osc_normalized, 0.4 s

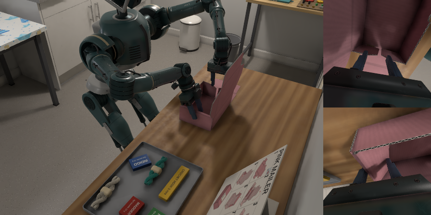R 485 -105 857, 42 0 -91, 0 100 0, 50. L 494 108 886, 8 0 -100, -100 0 -8, 53. Base. Camera 872 -1025 1682, -41 66 -63, 85 53 0

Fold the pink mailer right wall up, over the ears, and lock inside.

[0.006, -0.031, -0.104, 0.005, -0.049, -0.002, 0.46, 0.000, 0.000, 0.000, 0.000, 0.000, 0.000, 0.06, 0.000, 0.000, 0.000]
